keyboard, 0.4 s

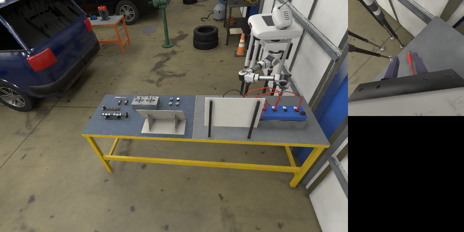R 962 1200 1534, 37 82 44, 75 1 -66, 38. Base. Camera 1356, -7 69 72, 100 10 0

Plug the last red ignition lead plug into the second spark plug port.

> f63
